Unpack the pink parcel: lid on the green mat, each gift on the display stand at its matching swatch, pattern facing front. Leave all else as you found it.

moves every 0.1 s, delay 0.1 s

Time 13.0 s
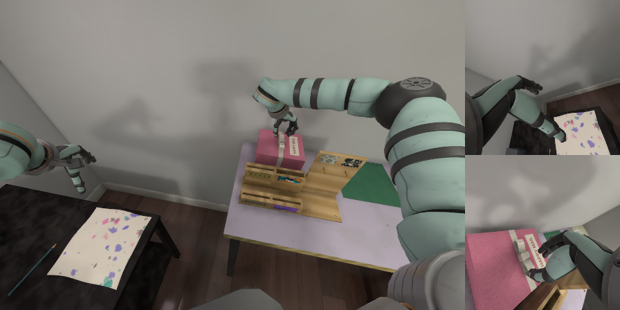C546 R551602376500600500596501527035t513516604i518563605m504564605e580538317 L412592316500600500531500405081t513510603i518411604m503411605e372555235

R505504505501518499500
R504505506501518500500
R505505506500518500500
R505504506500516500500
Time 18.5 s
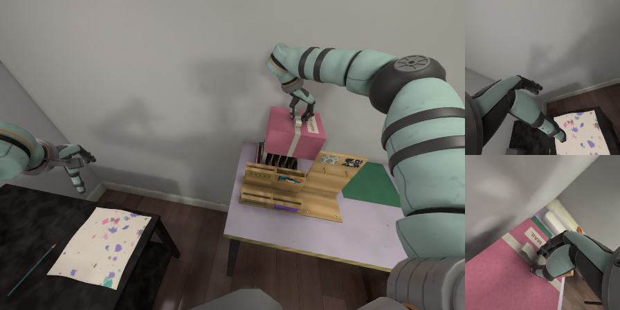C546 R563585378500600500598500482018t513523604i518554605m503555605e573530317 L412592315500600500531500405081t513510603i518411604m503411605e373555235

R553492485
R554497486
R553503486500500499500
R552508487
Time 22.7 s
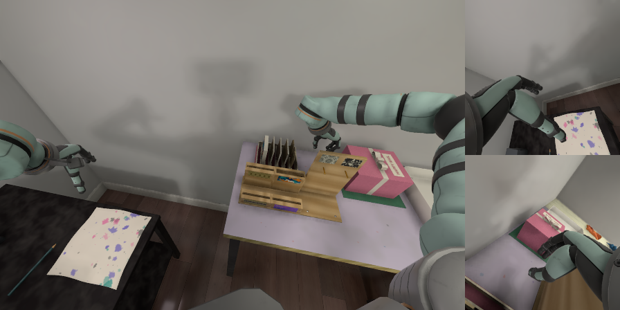C546 R584609366508598520598496481031t512518604i518561605m503561605e600537306 L412592316500600500531500405081t513510603i518411604m503411605e372555235

R458510503510500497500
R468507502509500497500e474505515
R479503501507500498500e479501511
R489500500504500499500e487498506
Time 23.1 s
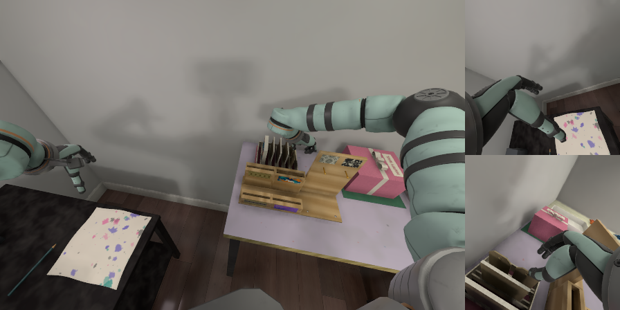C546 R568614368513593534598494480031t512518604i518561605m503561605e589541314 L412592316500600500531500405081t513510603i518411604m503411605e372555235

Re495499502
hold
hold
hold
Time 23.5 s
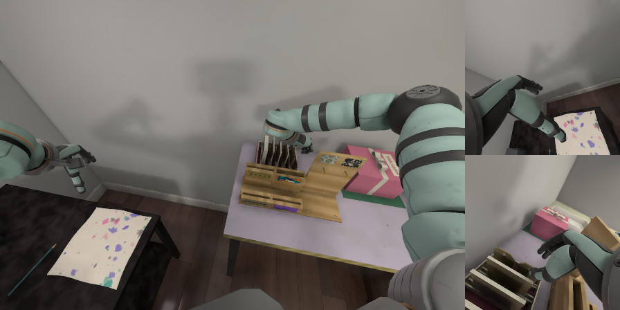C546 R567614368513592536598494480031t512518604i518561605m503561605e586540315 L412592316500600500531500405081t513510603i518411604m503411605e372555235

hold
Rt500505500i500495500m500495500
Rm500490500
Rt500505500i500494500m500495500
Rt500504500i500494500m500495500
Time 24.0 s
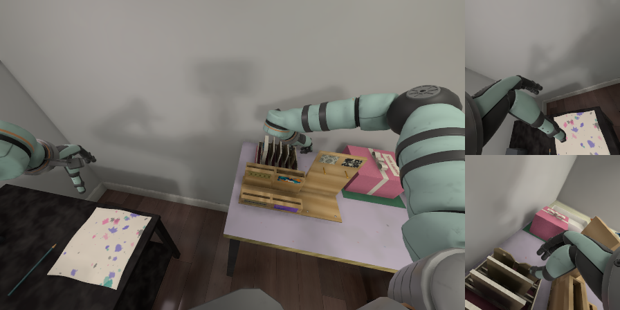C546 R567614368513592536598494480022t513521604i518557606m503555605e586540315 L412592316500600500531500405081t513510603i518411604m503411605e372555235

Rt500504500i500495500m500497500
Rt500504500i500496500
Rt500500499i500499500m501500500
Rt500504499i500496499m500498500
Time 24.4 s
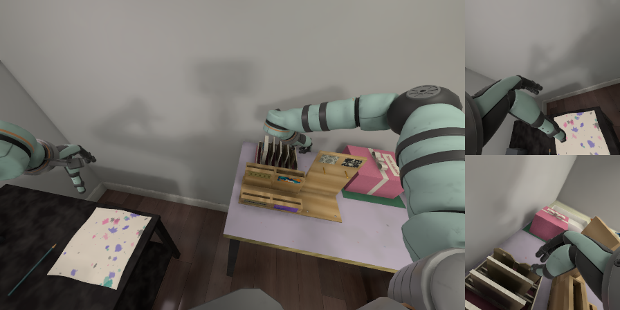C546 R567614368513592536598494480014t513525604i518552606m504552605e586540315 L412592316500600500531500405081t513510603i518411604m503411605e372555235

Rt500501500i500499500m500499500
Rt500502500i500498499
Rt501506499i500496499m500498499
Rt500501500i500501500m500501500
hold
R499499497
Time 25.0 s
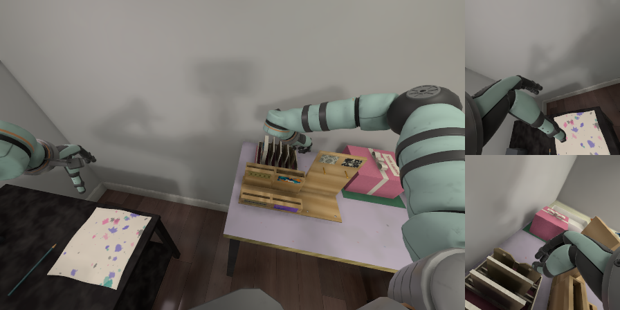C546 R567614368513592536598494480007t513530604i518549605m503550605e586540315 L412592316500600500531500405081t513510603i518411604m503411605e372555235

R498499493499500499500
R498499492499500498500
R499499495
hold
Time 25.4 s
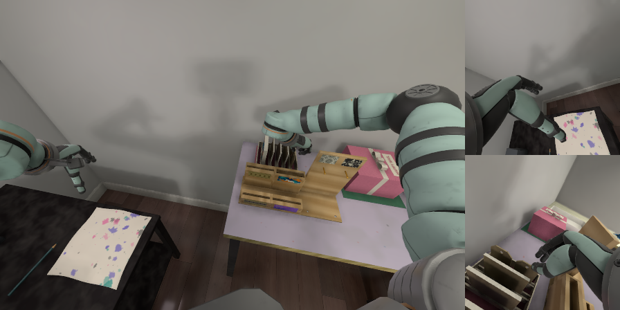C546 R566614366515592535598492480010t513528604i518551605m503551605e585539315 L412592316500600500531500405081t513510603i518411604m503411605e372555235

hold
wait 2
R500503499
R499509499500500501500
R500512499
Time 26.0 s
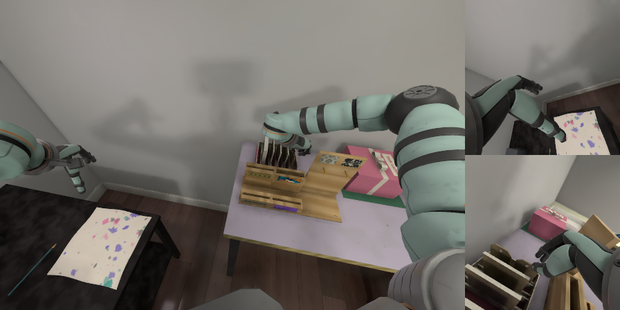C546 R566616366515593535598492480010t513528604i518551605m503551605e585540315 L412592316500600500531500405081t513510603i518411604m503411605e372555235

R500512499
R500511499
R501509498
hold
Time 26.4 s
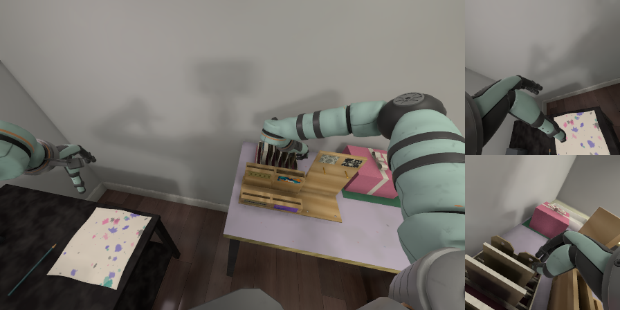C546 R566621366514593535598493479010t513528604i518551605m503551605e584544316 L412592316500600500531500405081t513510603i518411604m503411605e372555235

R500500499
hold
hold
hold
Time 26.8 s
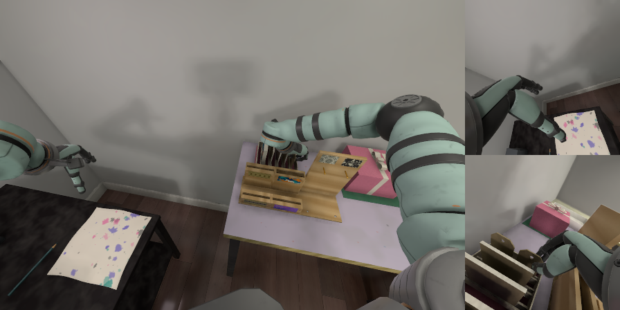C546 R566622366514593535598493480010t513528604i518551605m503551605e584545316 L412592316500600500531500405081t513510603i518411604m503411605e372555235

hold
hold
R500498500
hold
hold
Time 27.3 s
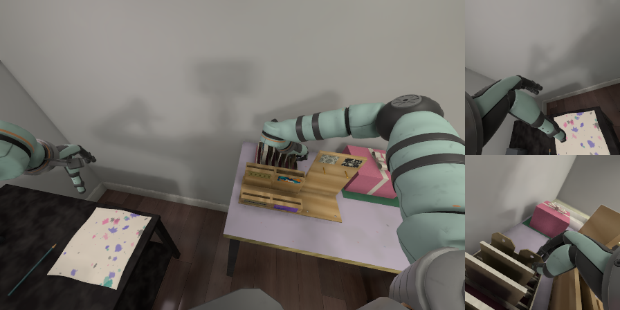C546 R566622366514593535598493480010t513528604i518551605m503551605e584545316 L412592316500600500531500405081t513510603i518411604m503411605e372555235

hold
hold
hold
Rt500503500i500496500m500495500
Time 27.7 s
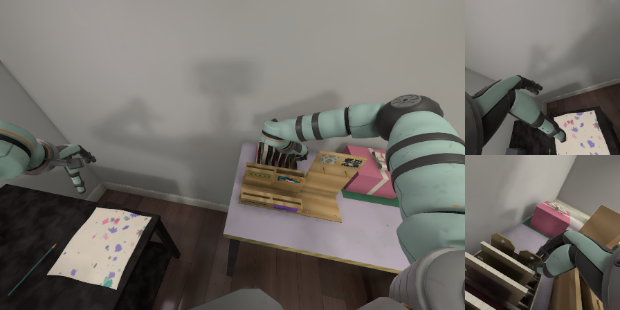C546 R566622366514593535598493480010t513528604i518551605m503551605e584545316 L412592316500600500531500405081t513510603i518411604m503411605e372555235

hold
Ri500495500m500495500
Rt500503500i500495500m500495500
Rt500503500i500495500m500495500
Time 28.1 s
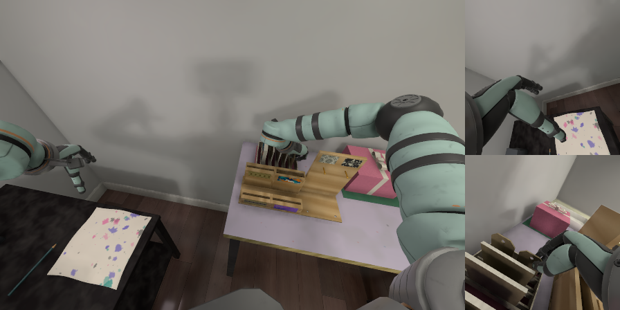C546 R566622366514593535598493480003t513531604i518547605m503546605e584545316 L412592316500600500531500405081t513510603i518411604m503411605e372555235

Ri500496500
R500494499t500501499i500498499m500500499
R500486499t500505498i500497498m500499499
R500477499t501509496i499495497m500498498
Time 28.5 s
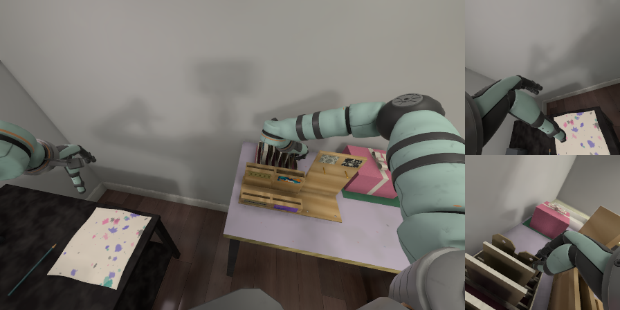C546 R566621366514593535598493480000t513531604i518543606m503544605e584544316 L412592316500600500531500405081t513510603i518411604m503411605e372555235

R500470498501502500500t501510497i499495498
R500462495501507501500
R498456492500513502500i500494498
R496453486500517502500i500493497m501497498
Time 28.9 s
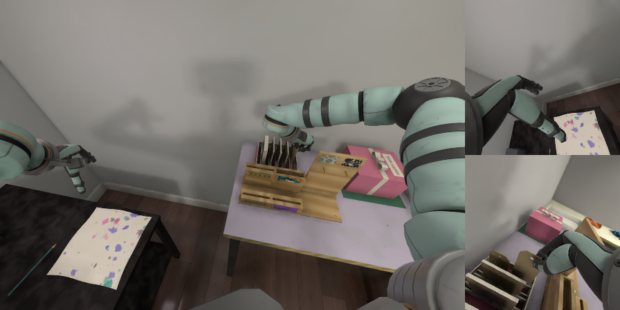C546 R566607365515593535596494473000t513533604i517544605m503544605e586536314 L412592316500600500531500405081t513510603i518411604m503411605e372555235

R495454480501518502500m501496499
R493457475501519502500
R492460469501519502500e497472491
R493463464501519502500e498471489
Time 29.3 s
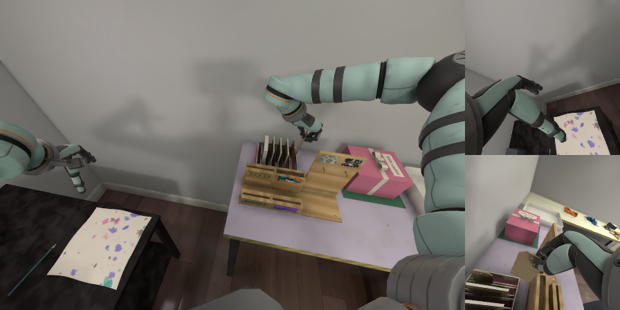C546 R563588356521593531585499448000t513533604i518543605m504543605e586525311 L412592316500600500531500405081t513510603i518411604m503411605e372555235

R493467460501519502500e503477488
R493472457501519502500e506483488
R495478455501520502500e509486487
R499486455501520502500
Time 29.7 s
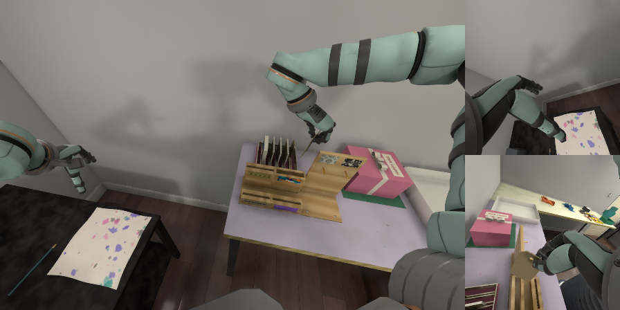C546 R560575338526593528568503426000t513533604i518543605m504543605e588514306 L412592316500600500531500405081t513510603i518411604m503411605e372555235

R503495456501519502500
R510507462501519501500
R517518471502519501500
R524527482502520501500
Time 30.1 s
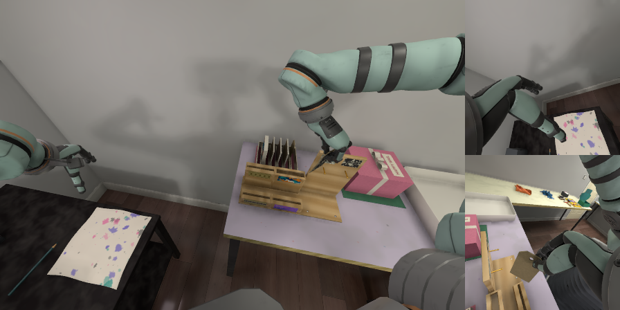C546 R563575321531593523544507411000t513533604i518543605m504543605e597516300 L412592316500600500531500405081t513510603i518411604m503411605e372555235

R530534493502520501500
R532537502502519501500
R533537509503518501500
R532535513503518501500
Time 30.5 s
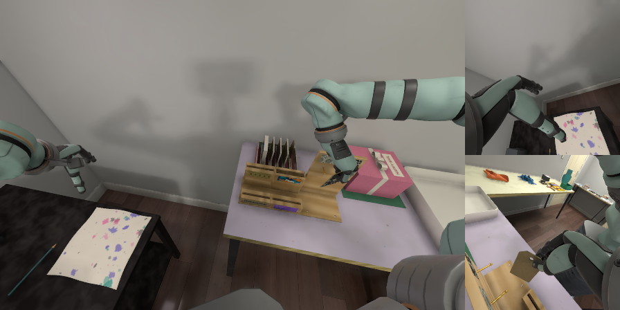C546 R576590319535592516516511402000t513533604i518543605m504543605e608525295 L412592316500600500531500405081t513510603i518411604m503411605e372555235

R530533515503517500500
R525526513503514500500
R518517509502510500500
R510509505502506500500
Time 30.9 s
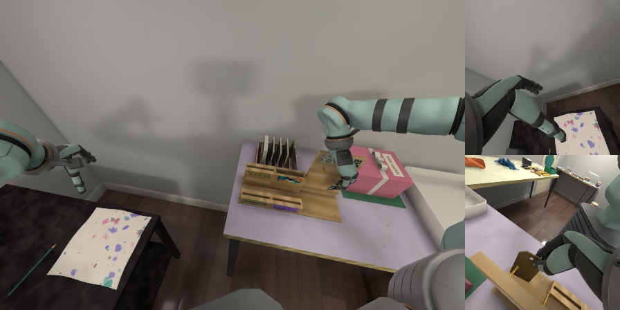C546 R588604325538592510492514401000t513533604i518543605m504543605e612531293 L412592316500600500531500405081t513510603i518411604m503411605e372555235

R503503502
R500499499
hold
hold
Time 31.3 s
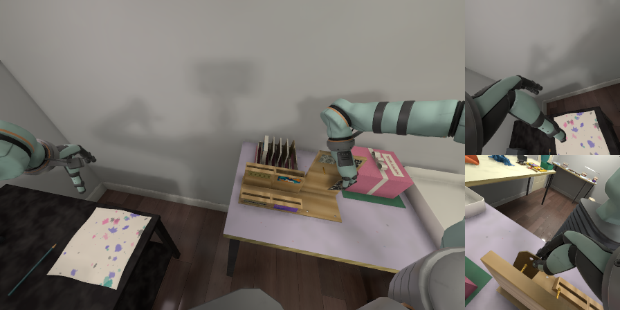C546 R590606327538592510489515402000t513533604i518543605m504543605e612532293 L412592316500600500531500405081t513510603i518411604m503411605e372555235

hold
R501499502502501503500
R503499505504502506500
R503498506506501504500
R502498506508500501500
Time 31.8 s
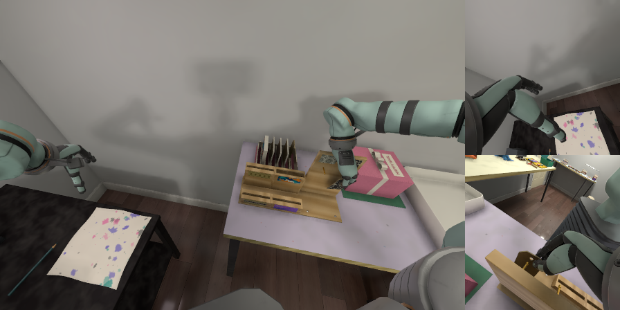C546 R590606328534593512487517402000t513533604i518543605m504543605e613532292 L412592316500600500531500405081t513510603i518411604m503411605e372555235

R501499504510500500500
R501500503513500500500
R501501502513500499500t502509497i499495498m500496498
R500503501510500499500
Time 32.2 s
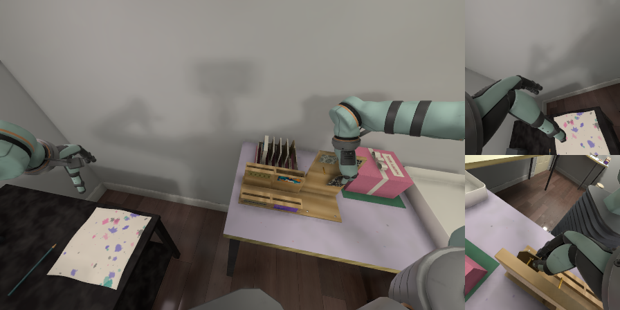C546 R591606331533591526486532406000t513533604i518543605m504543605e616531288 L412592316500600500531500405081t513510603i518411604m503411605e372555235

R500502500506500500500
hold
hold
Rt500507497i500496498m500497498
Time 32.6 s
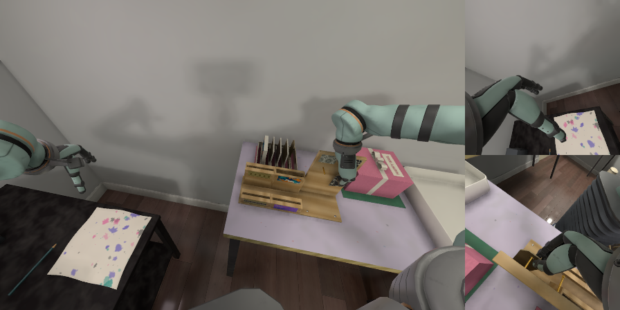C546 R591607332534587535487541410000t514533604i518543605m504543605e617531286 L412592316500600500531500405081t513510603i518411604m503411605e372555235

R500500499t500502499i500499499m500499499
Rt500499500i500501500m500501500
R500498499t500499500i500502500m500502500
Rt500498500i500502500m500502500
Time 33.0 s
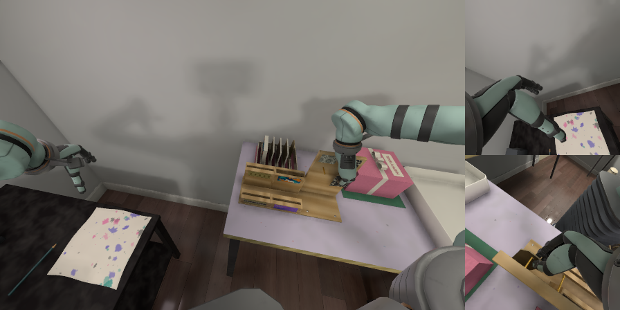C546 R591608332534587535487541410000t514531604i518544605m504544605e617531286 L412592316500600500531500405081t513510603i518411604m503411605e372555235

R500496499t500498500i500503500m500503500
R497491499t500495500i500506500m500506500
R494484499t500496500m500506500
R491477498499496501500t499498500m500505500
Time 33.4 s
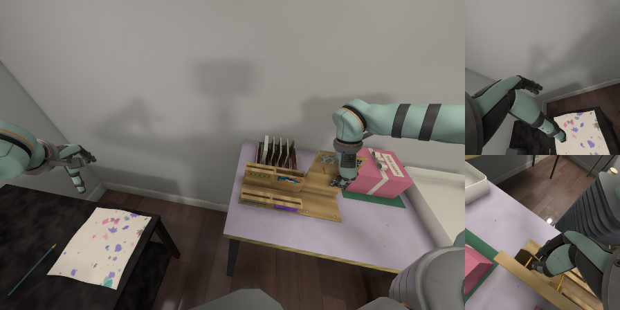C546 R590606332534587535486541410005t514529604i518547605m504547605e617531286 L412592316500600500531500405081t513510603i518411604m503411605e372555235

R489471498498491502500
R487469499496487502500i500501501
R485469499495484503500
R484472500495483503500
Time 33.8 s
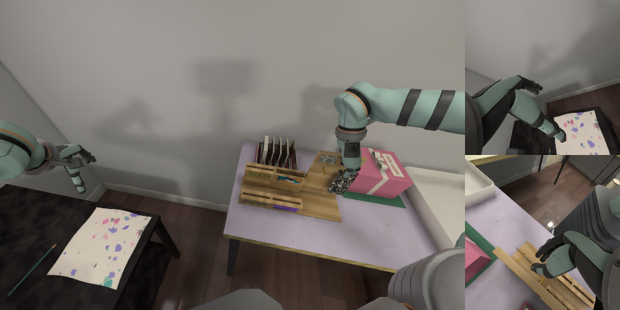C546 R586595332527589536497538408012t513527604i518551605m504552605e617529285 L412592316500600500531500405081t513510603i518411604m503411605e372555235

R484476502495483502500
R484480505494483502500
R484484507494483502500
R484490512494483501500
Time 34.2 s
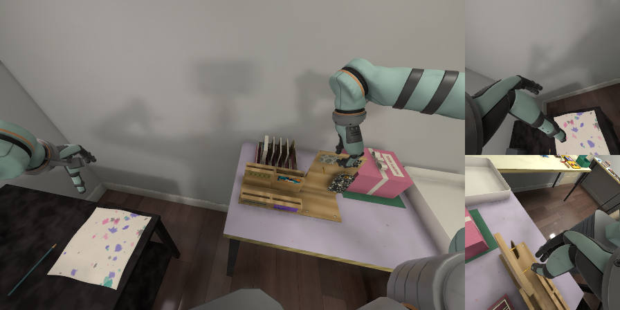C546 R578584333514593534520531407012t513527604i518552606m504552605e614527289 L412592316500600500531500405081t513510603i518411604m503411605e372555235

R484495517494483501500
R486500522494483501500
R488504526495483500500
R490507529495483500500
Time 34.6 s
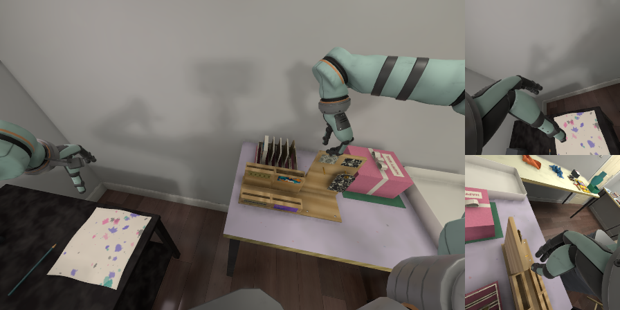C546 R571582340505596527543522413012t513527604i518552606m504552605e606525297 L412592316500600500531500405081t513510603i518411604m503411605e372555235

R491509531495483500500
R493511531495483499500
R495513530495482499500
R495515529495482498500
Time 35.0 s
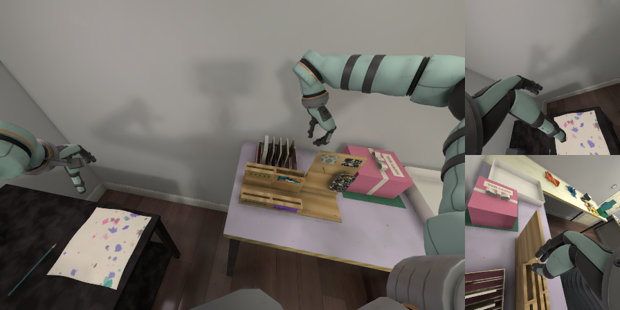C546 R567587354499598518565514425012t513527604i518552606m504552605e594526307 L412592316500600500531500405081t513510603i518411604m503411605e372555235

R496517528496483498500
R496519525496483498500
R496520523496483497500
R496522521496482497500
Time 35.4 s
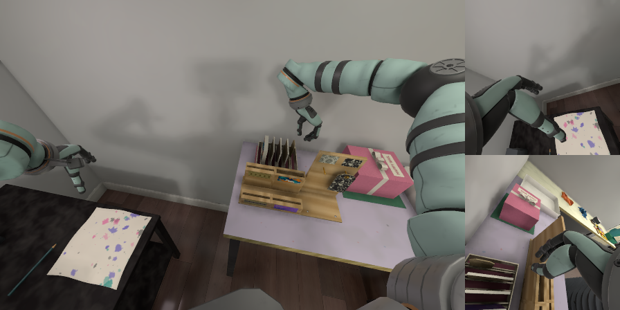C546 R565595366498600509582506444012t513527604i518552606m504552605e582530314 L412592316500600500531500405081t513510603i518411604m503411605e372555235

R496525519496482497500
R496526518496483496500
R497527516497483496500
R497523512498486497500
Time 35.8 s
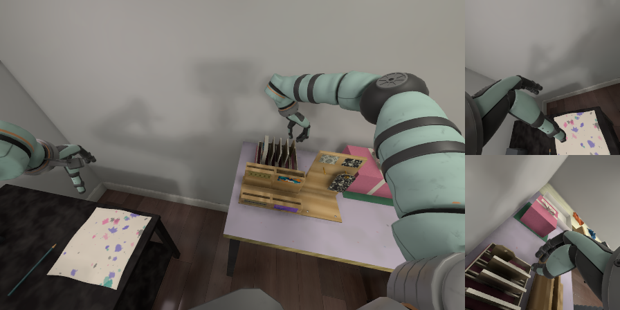C546 R563606375502600501594498467012t513527604i518552606m504552605e571538320 L412592316500600500531500405081t513510603i518411604m503411605e372555235

R498516508499490498500
R499508503500495499500
R500502500
hold
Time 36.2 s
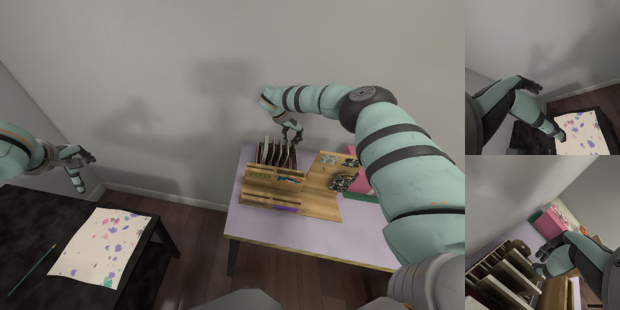C546 R561614379506600499598494482012t513527604i518552606m504552605e566544321 L412592315500600500531500405081t513510603i518411604m503411605e372555235

hold
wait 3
R501499498
hold
hold
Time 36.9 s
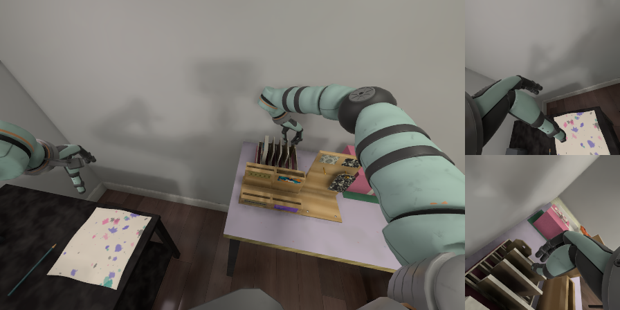C546 R562614379506600499598494482012t513527604i518552606m504552605e566544321 L412592316500600500531500405081t513510603i518411604m503411605e372555235

hold
R501503498500500499500
R502508499
R502511499500499499500
R501512499
